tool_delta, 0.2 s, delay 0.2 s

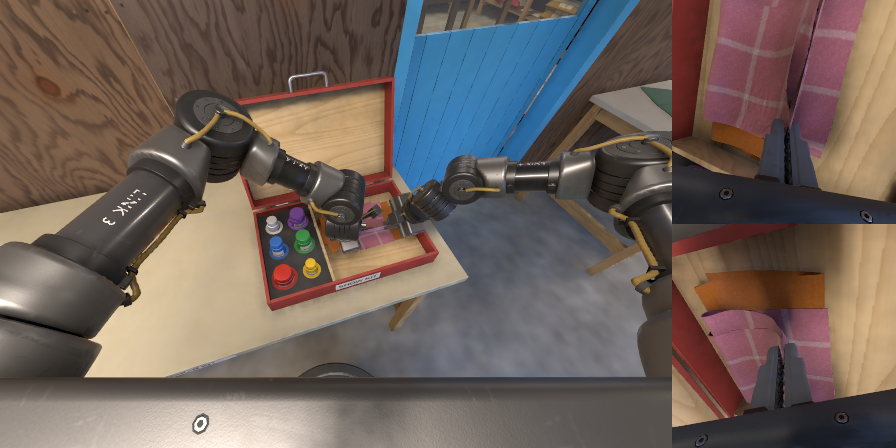R 158 614 444, -32 89 32, 28 41 -87, 4. L 32 614 406, 8 89 44, 28 41 -87, 3. Base. Head 0 54. Camera 682, 0 81 59, 100 0 0

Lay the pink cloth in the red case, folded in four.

R501538510507500499502 L496538510507500502499
